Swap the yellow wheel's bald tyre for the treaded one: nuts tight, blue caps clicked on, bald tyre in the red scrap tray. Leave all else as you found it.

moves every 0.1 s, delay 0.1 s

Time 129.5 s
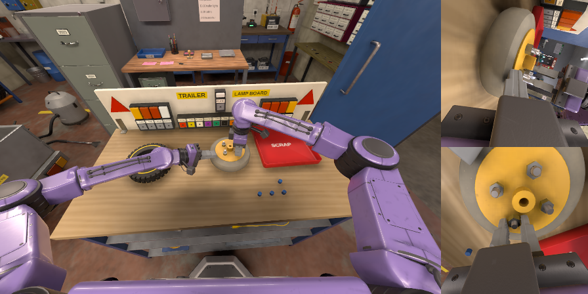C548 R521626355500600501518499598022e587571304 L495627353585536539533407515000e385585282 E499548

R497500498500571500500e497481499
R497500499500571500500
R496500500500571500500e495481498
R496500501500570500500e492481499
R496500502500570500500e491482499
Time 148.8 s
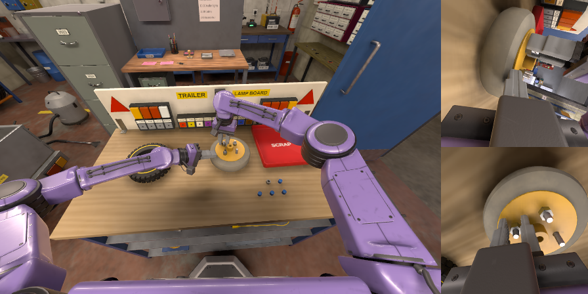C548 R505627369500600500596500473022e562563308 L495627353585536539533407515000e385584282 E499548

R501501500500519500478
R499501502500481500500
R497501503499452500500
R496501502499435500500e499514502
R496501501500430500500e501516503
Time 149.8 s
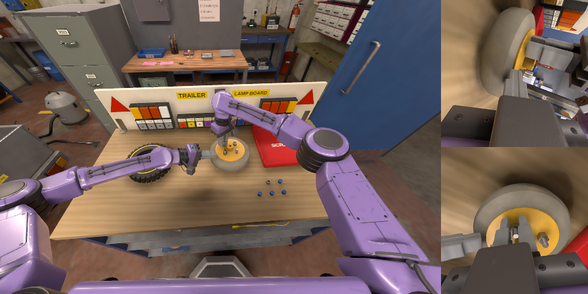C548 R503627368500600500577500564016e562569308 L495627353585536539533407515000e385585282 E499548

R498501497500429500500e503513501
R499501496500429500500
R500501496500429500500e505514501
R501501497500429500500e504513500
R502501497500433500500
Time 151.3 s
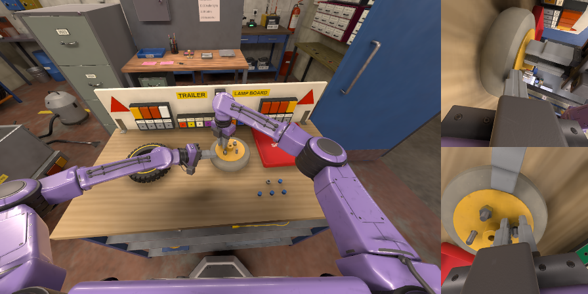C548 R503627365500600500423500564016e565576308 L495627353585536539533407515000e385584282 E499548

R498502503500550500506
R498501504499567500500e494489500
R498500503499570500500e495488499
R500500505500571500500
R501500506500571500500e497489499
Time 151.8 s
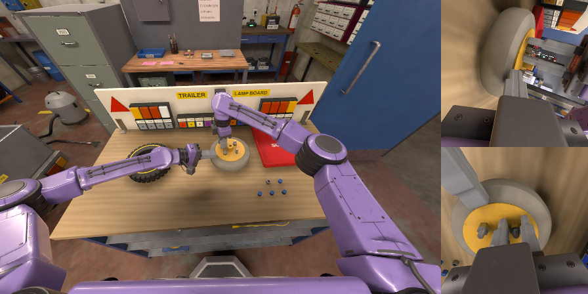C548 R503627366500600500472500596022e563573309 L495627353585536539533407515000e385584282 E499548

R502501506500571500500e497491499
R502500505500571501500e499491499
R503500504500571500500e498488499
R504500503500571500500e499487499
R505501502500570500500e500487499
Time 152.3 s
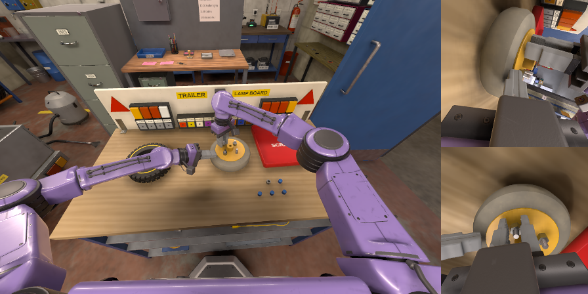C548 R503627368500600500582500558022e562568308 L495627353585536539533407515000e385584282 E499548

R505501502500570500500e501487498
R505500501500571500500e500486498
R504500500500567501500e501486498
R502500499500546501500e501490499
R501501500500518500478
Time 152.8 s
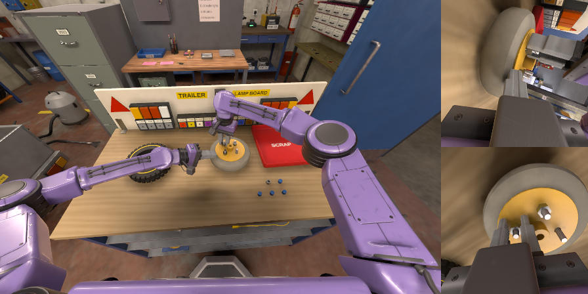C548 R505627369500600500592500462022e562562307 L495627353585536539533407515000e385584282 E499548

R499501501500481500500
R497501502500452500500e499511503
R496501502499435500500
R496501501499430500500e499516502
R496501500500429500500e501515502
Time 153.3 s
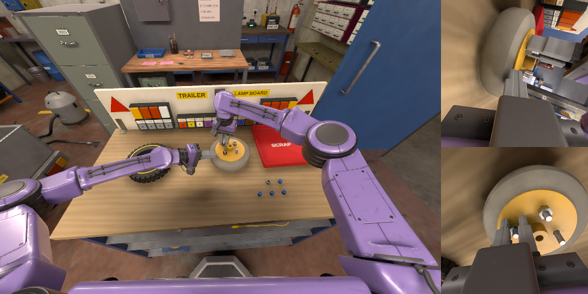C548 R505627368500600500598500480016e562564308 L495627353585536539533407515000e385584282 E499548

R496501500500429500500e501514501
R496501499500429500500e501514501
R497501498500429500500e502514501
R498501497500429500500
R498501497500429500500
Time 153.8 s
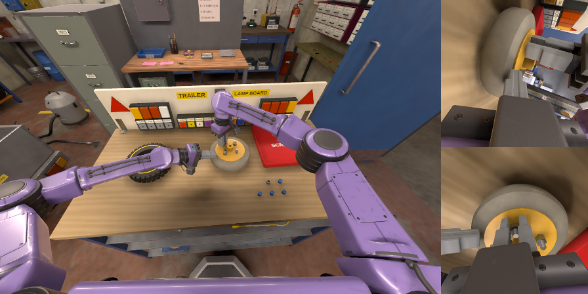C548 R503627368500600500560500580016e562570308 L495627353585536539533407515000e385584282 E499548

R499501496500429500500e504513501
R500501496500429500500e504513501
R501501497500429500500e504515500
R502501497500434500500
R502501498500455500500
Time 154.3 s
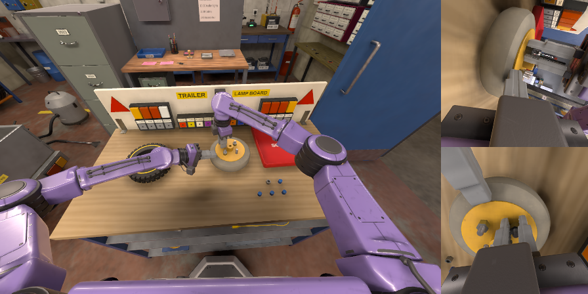C548 R503627366500600500454500589016e564575308 L495627353585536539533407515000e385584282 E499548

R501501500500482500510
R499501502499518500506e497498500
R498501503499548500500
R498501503500565500500e495490501
R499500505500571500500
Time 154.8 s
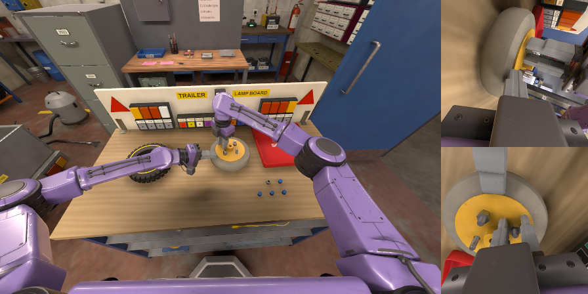C548 R503627366500600500442500582022e564576308 L495627353585536539533407515000e385584282 E499548

R500500506500571500500e496489499
R501500506500571500500e495490500
R501501505500571500500e495490500
R502500505500571500500e497489499
R503501504500571501500e498487500
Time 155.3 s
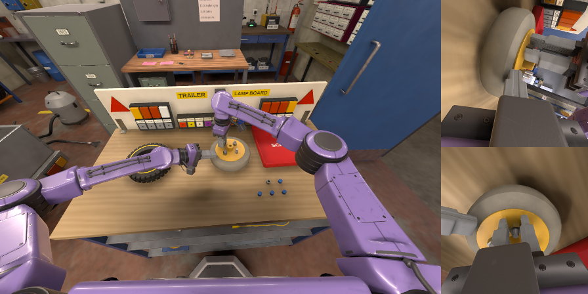C548 R503627368500600500549500587022e562571308 L495627353585536539533407515000e385584282 E499548

R504500503500571501500e501487499
R505501502500571500500e501487498
R505500501500570500500e501486498
R505500501500570500500e501487498
R504500500500566501500
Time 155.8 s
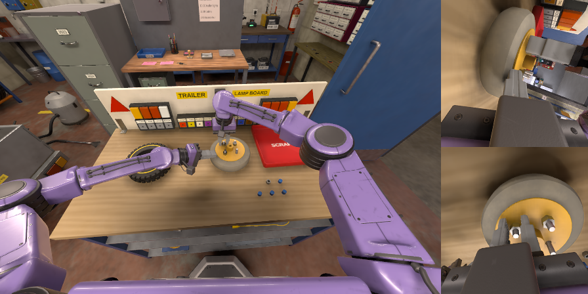C548 R505627369500600500600500494022e562564308 L495626353585536539533407515000e385584282 E499548

R503501500500546501500
R501501500500518500478
R499501501499481500500
R497500502499452500500e499512502
R496500502500435500500
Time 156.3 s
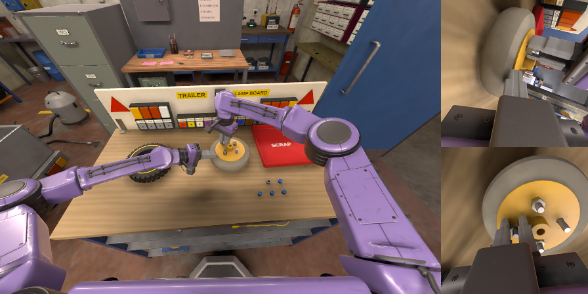C548 R506627368500600501579500439016e562561307 L495627353585536539533407515000e385584282 E499548

R495500501500430500500e500516502
R495500500500429500500e499514502
R496501499500429500500e500513502
R496501498500429500500e500512502
R497501497500429500500e501512502
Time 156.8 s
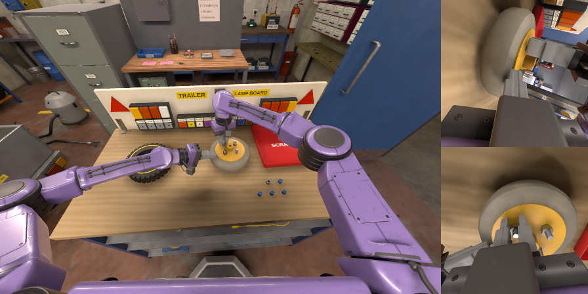C548 R504627368500600500589500546016e562567308 L495627353585536539533407515000e385584282 E499548

R498501497500430500500
R499501496500430500500e504512501
R500501496500429500500e504514500 Le501500501
R501501496500429500500e505515501
R502501497500429500500e504514500
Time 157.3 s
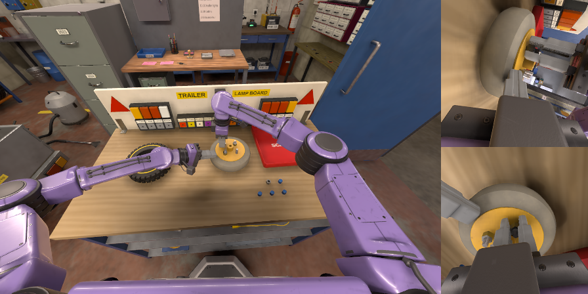C548 R503627367500600500498500600016e563573308 L495626353585536539533407515000e385584282 E499548

R502501497500433500500
R502501499500454500500
R501501500500478500500
hold
hold
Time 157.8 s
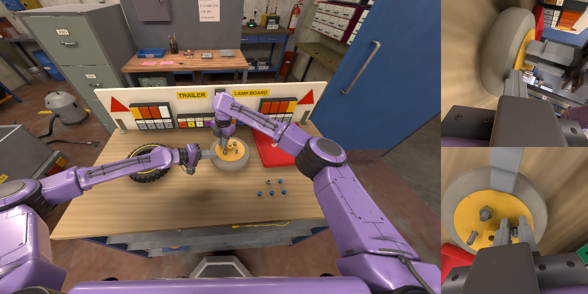C548 R503627365500600500423500564016e565577308 L495626353585536539533407515000e385585282 E499548

hold
R499501502500525500510e497498501
R498501504500550500506
R498501504500567500500e496490500
R498500502499571500500e496488499
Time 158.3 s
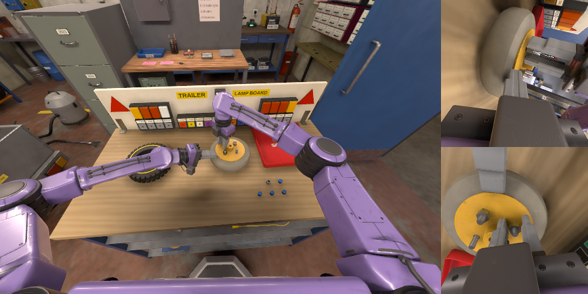C548 R503627366500600500442500582022e564576308 L495627353585536538533407515000e385584281 E499548

R500500505500571500500
R501501506500571500500e495488500
R501500506500571500500e496490499
R502500505500571501500e497490500
R503500504500571501500e500489499
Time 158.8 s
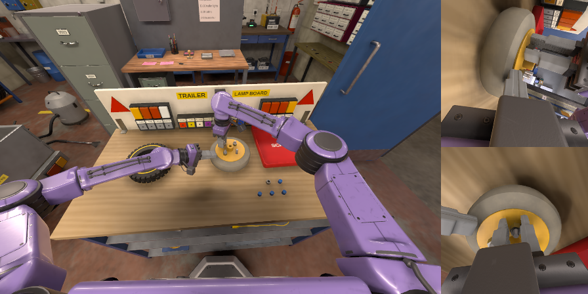C548 R503627367500600500538500592022e562571308 L495627353585536539533407515000e385585282 E499548

R504500503500571500500
R505501502499571500500
R505500501500570500500e500487499
R505501501500570500500e501487498
R504501500500566500500e502488497
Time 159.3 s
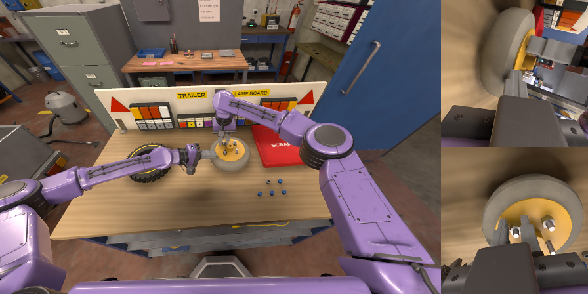C548 R505627369500600500600500494022e562564308 L495627353585536539533407515000e385585282 E499548

R503500500500546501500
R501500500500519500478
R499500502500481500500
R497501502500452500500e500511502
R496501502500435500500
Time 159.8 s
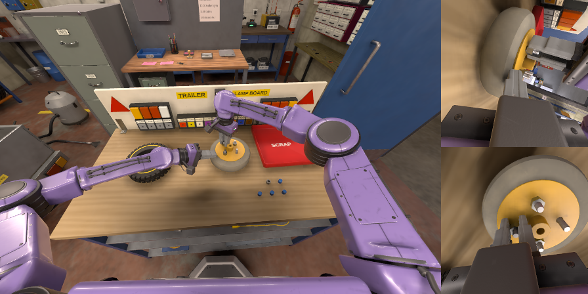C548 R506626368500600500583500443016e562561307 L495627353585536539533407515000e385585282 E499548

R495501501500430500500e500517503
R495501500500429500500e499516503
R496501499499429500500e500513501
R496501498499429500500e500512501
R497501498499429500500e500512501
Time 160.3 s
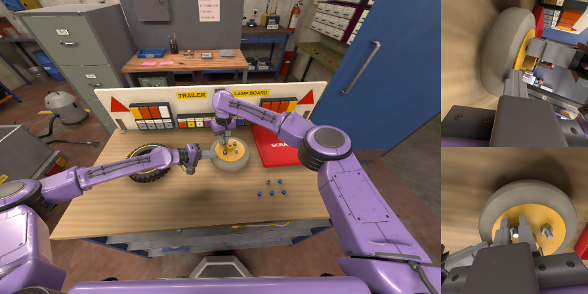C548 R504626368500600500589500545016e562567308 L495627353585536538533407515000e385585282 E499548

R498501497500429500500
R499501496500429500500e503513502
R500501496500429500500e505514501
R501501496500430500500e504514500 Le501500501
R502501497500430500500e503513501
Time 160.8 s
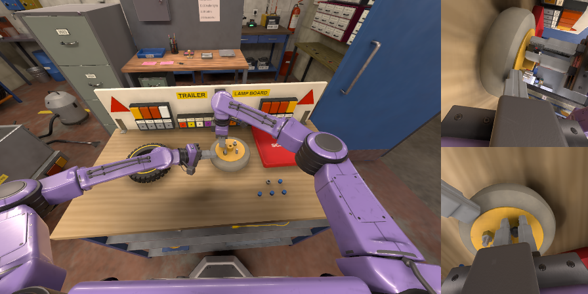C548 R503626367500600500497500600016e563573308 L495627353585536538533407515000e385585282 E499548

R502501497500433500500
R502501499500454500500
R501501500500482500510
R499501502500519500506e497499501
R498501503500548500500
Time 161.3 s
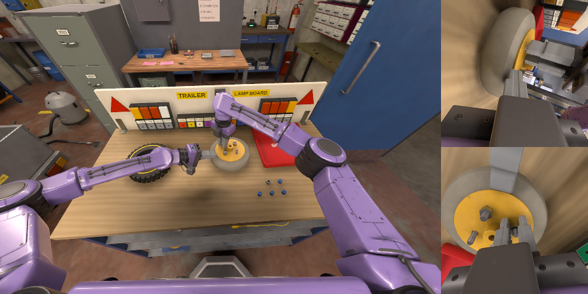C548 R503627365500600500424500565016e565577308 L495627353585536539533407515000e385585282 E499548

R498501504500565500500e494491501
R499500505500570500500e493488501
R500500506499571500500e493487500
R501500505499571500500e496488499
R501500505500571500500e498488498
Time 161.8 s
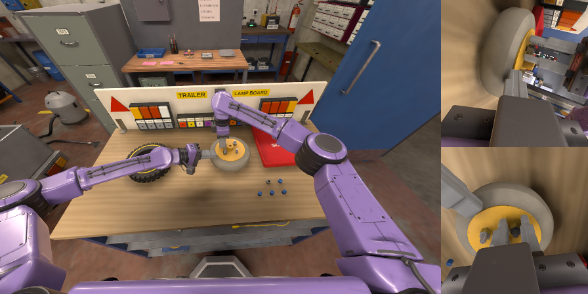C548 R503626367500600500506500600022e563572308 L495626353585536539533407515000e385585282 E499548

R502501504500571500500e498488499
R503501504500571500500e498488499
R504500504500571500500e500488498
R505500503500570500500e501487498
R505500502500570500500e502486497
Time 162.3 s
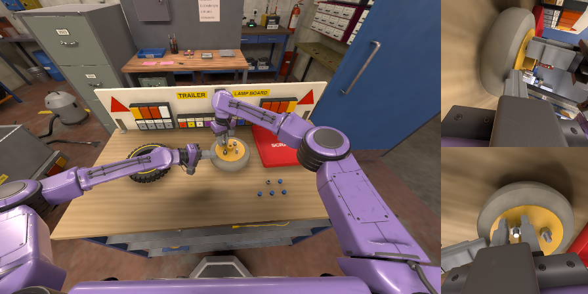C548 R504627368500600500593500538022e561567308 L495627353585536539533407515000e385585282 E499548

R505501500500571501500e502486499
R504501499500567501500e503487498
R503501500500546500500
R501500501500518500478
R499500502500481500500
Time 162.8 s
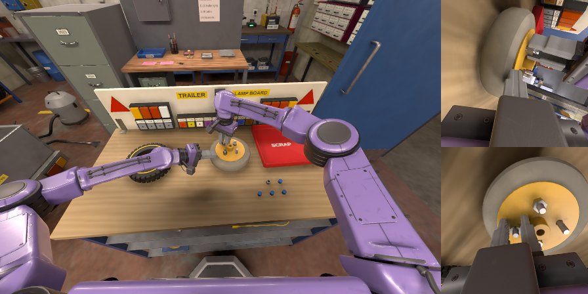C548 R506626368500600500580500440022e562561307 L495627353585536539533407515000e385585282 E499548

R497500502500452500500e500510502
R496501502500435500500
R496501501500430500500e499514503
R496501500500429500500e499515503
R496501499500429500500e500514502
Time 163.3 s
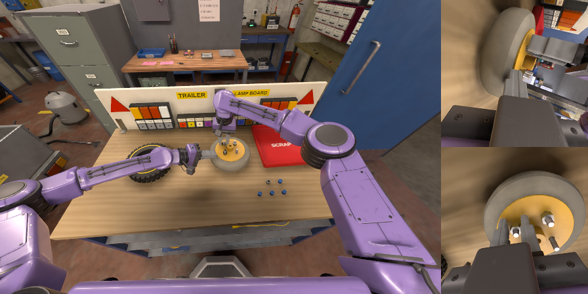C548 R504626369500600500600500502022e562565308 L495627353585536539533407515000e385585282 E499548

R496501498500429500500e500514502
R497501498500430500500e501512501
R498501497500430500500
R499501497500429500500e503513501
R500501496500429499500
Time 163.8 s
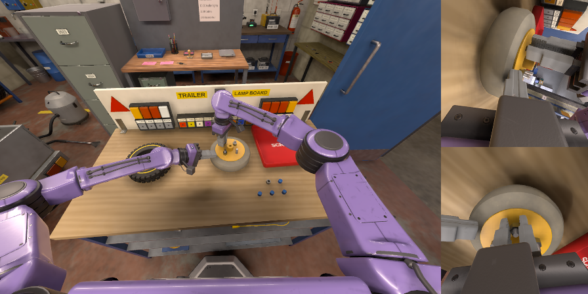C548 R503626368500600500542500591018e562570308 L495626353585536539533407515000e385585282 E499548

R501501496500429500500e504514501
R502501497500429500500e504514499
R502501497500433500500
R502501499500454500500
R501501500
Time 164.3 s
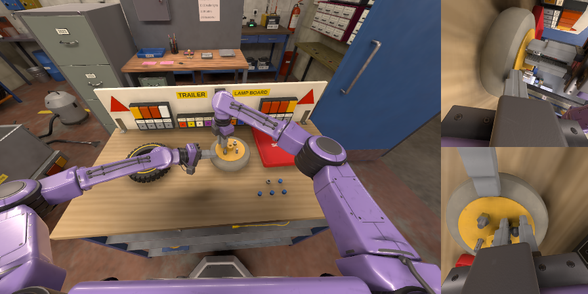C548 R503626366500600500436500577018e564576308 L495626353585536539533407515000e385585282 E499548

hold
hold
R500501501500500500500
R500501501500504500510
R499501502500524500505e498499500
R498501503500547500500
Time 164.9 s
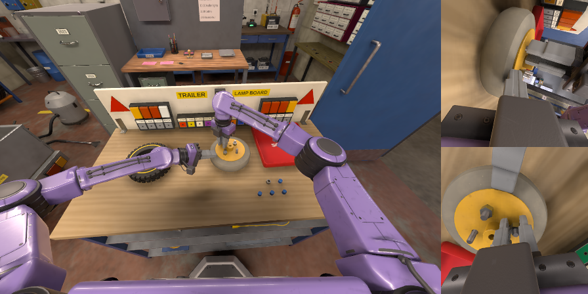C548 R503626365500600500424500565025e565576308 L495626353585536539533407515000e385585282 E499548

R498500504500563500500e496490499
R498500505500568500500e496489499
R500500506500569500500e495489500
R500501505500569500500e497489499
R502501505500569500500e496487500
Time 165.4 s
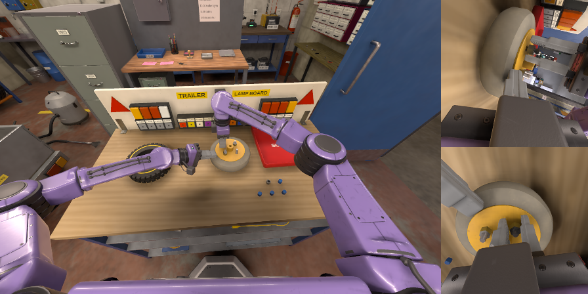C548 R503626367500600500503500600023e563573308 L495627353585536538533407515000e385585282 E499548

R502500504500569500500e497486499
R503500504500569500500e498488499
R504500504500569501500e501489499
R505501503500568501500e501490500
R505500502500565500500e501487498
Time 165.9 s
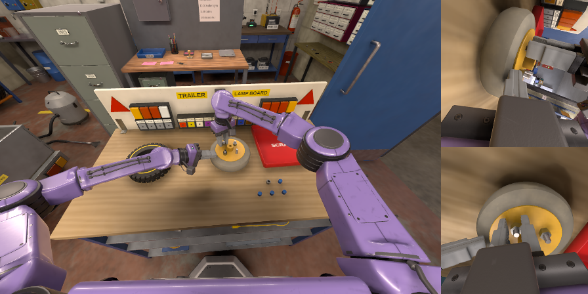C548 R504626368500600500590500543023e562567308 L495627353585536538533407515000e385585282 E499548

R503500501500545500500e500490499
R501500501500518500477
R499501501500481500500
R497501501500453500500e500509501
R496501500500436500500
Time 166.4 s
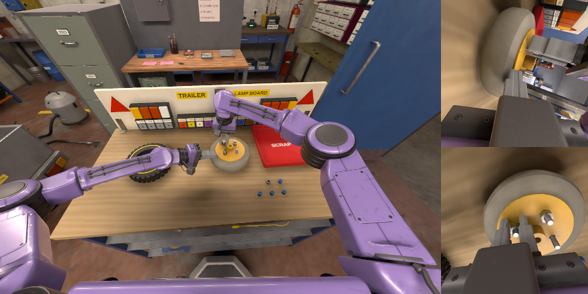C548 R505626369500600500599500486018e562564308 L495627353585536539533407515000e385585282 E499548

R496501499499432500500e499516502
R496501498499431500500e500515501
R497501497500431500500e502515502
R498501497500431500500
R499501496500431500500
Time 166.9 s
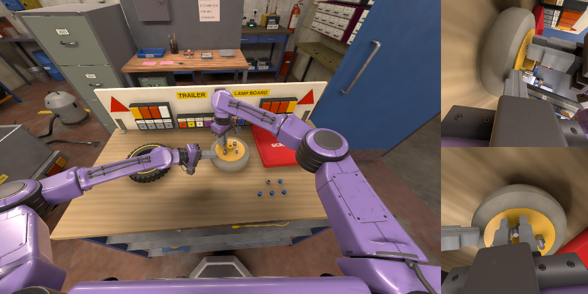C548 R503626368500600500557500582017e562570308 L495627353585536538533407515000e385585282 E499548

R500501496500431500500e505512501
R501501496500431500500e504515500
R502501497500431500500e505514500
R502501497500435500500
R502501499500456500500
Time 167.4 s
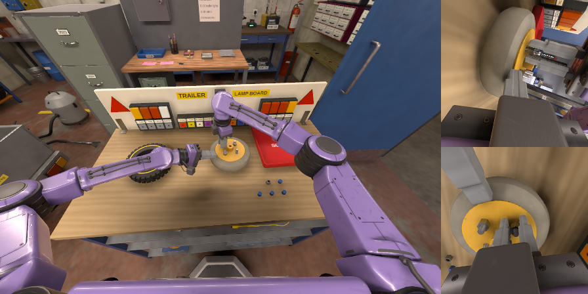C548 R503626366500600500453500588017e564575308 L495627353585536538533407515000e385585282 E499548

R501501500500483500510
R499501502500519500505e498500500
R498501504500548500500
R498501503499565500500e494491500
R499500505499571500500
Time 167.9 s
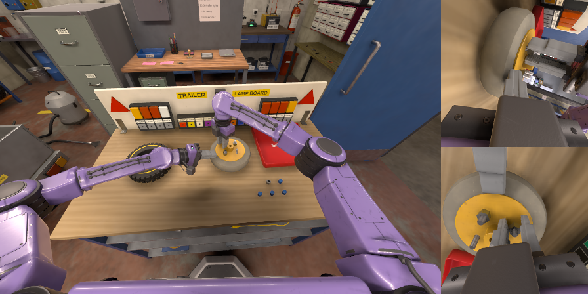C548 R503626366500600500442500582022e564576308 L495626353585536538533407515000e385585282 E499548

R500501505500571500500e496489500
R500501505500571500500e497488499
R502500505500571500500e499489498
R503500505500571500500e497487499
R503500504500571500500e498488499
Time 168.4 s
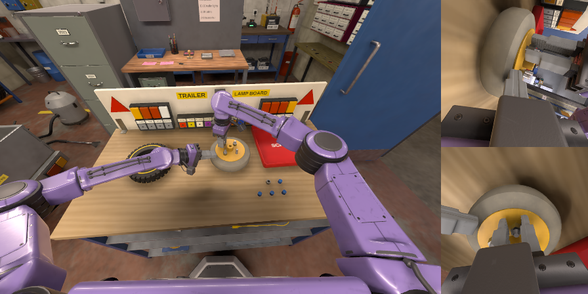C548 R503626368500600500549500587022e562570308 L495627353585536538533407515000e385585282 E499548

R504500503500570500500e499487499
R505501502500570501500e501488500
R505500502500571501500e503487498
R505501501500571500500e500486498
R504501500500567500500e500487498
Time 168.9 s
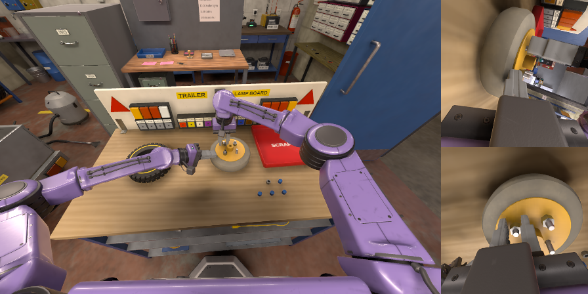C548 R505626369500600500600500494022e562564308 L495627353585536538533407515000e385585282 E499548

R502500500500546500500
R500500499500518501478
R499500501500481500500
R497501502499452500500e498511502
R496501502499435500500
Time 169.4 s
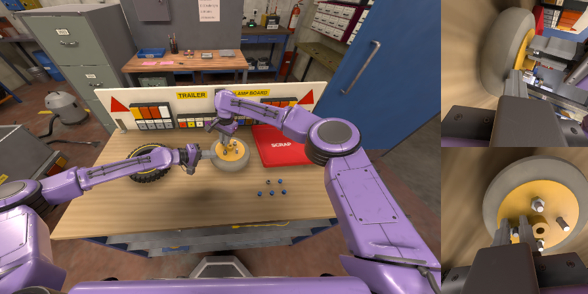C548 R506626368500600500582500443017e562561307 L495627353585536538533407515000e385585282 E499548

R495501501499430500500e500516501
R495501500500429500500e500515502
R496501499500429500500e501514502
R496501498500429500500e502513501
R497501497500429500500e503512501
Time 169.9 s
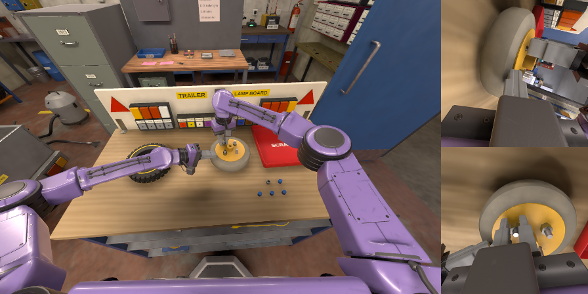C548 R504626368500600500589500545017e562567308 L495627353585536538533407515000e385585282 E499548

R498501497500429500500
R499501496500429500500e504511501
R500501496500429500500e504514500 Le501500501
R501501496500429500500e505515501
R502501497500429500500e504514500
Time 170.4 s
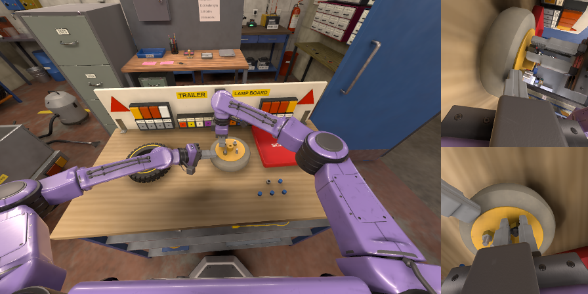C548 R503626367500600500497500600017e563572308 L495626353585536538533407515000e385585282 E499548

R502501497500434500500
R502501499500454500500
R501501500
hold
hold
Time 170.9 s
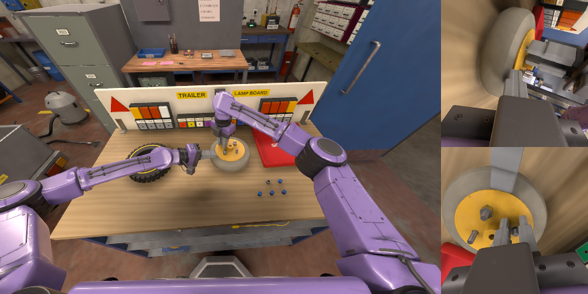C548 R503626365500600500423500564017e565577308 L495626353585536538533407515000e385585282 E499548

hold
R499501502500525500510e497498501
R498501503500550500506
R498501505499567500500e494490500
R498500503499570500500e495489499
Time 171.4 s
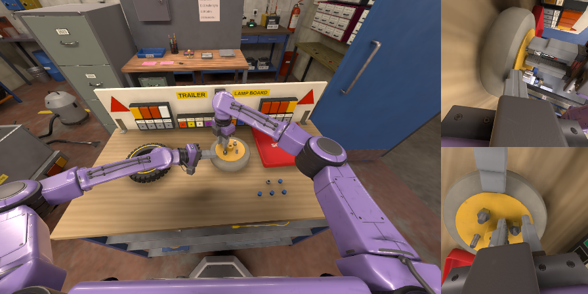C548 R503626366500600501443499582022e564575308 L495626353585536538533407515000e385585281 E499548

R500500505500571500500
R500501505500571500500e497488499
R502500505500571500500e498489499
R503500505500571500500e497488499
R503500504500571500500e499487498
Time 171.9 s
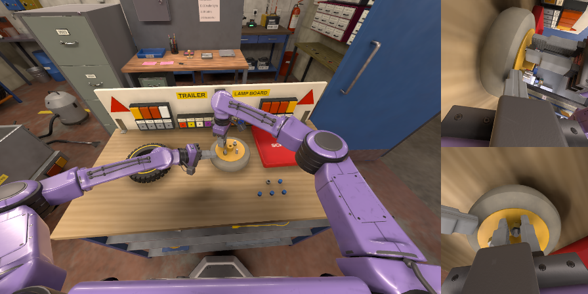C548 R503626368500600500548500588022e562570308 L495627353585536539533407515000e385585282 E499548

R504500504500571500500e499486498
R505501503500571501500e501488499
R505501502500571501500e501487499
R505501500500570501500e502486499
R504500499500566500500e501487498
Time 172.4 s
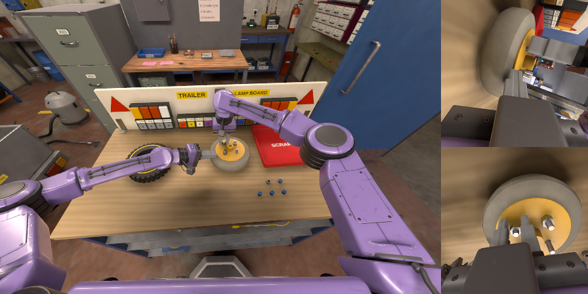C548 R505626369500600500600500494022e562564308 L495626353585536539533407515000e385585282 E499548

R503500500499546500500
R500500499499519500478
R498500500500483500500
R497499502500456500500
R496499501500440500500e499512503
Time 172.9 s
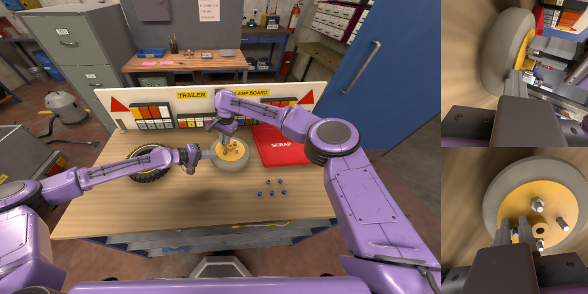C548 R506626368500600500582500443016e562561307 L495626353585536538533407515000e385585282 E499548

R495498501500436500500e500514502
R495498500500435500500e500513502
R496498499500439500500e501511501
R498498499500458500500
R499500500499480500500
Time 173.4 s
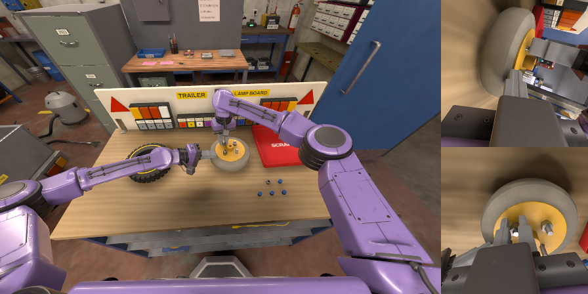C548 R504625369500600500594500535016e562566308 L495627353585536538533407515000e385585282 E499548

hold
hold
hold
R500491501
R501481500
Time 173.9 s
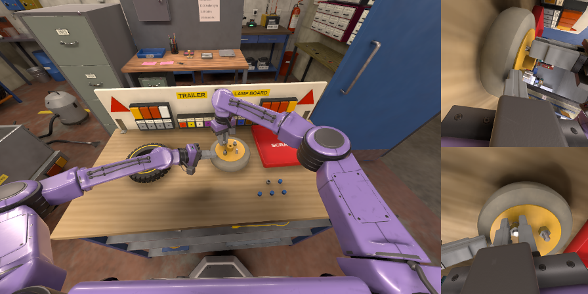C548 R504625368500600500586500551016e562567308 L495627353585536538533407515000e385585282 E499548

R502471498
R503470493500499500500
R509475479500494500500e527485496
R516484462500488500500e545489494
R523493447499484500500e557492490
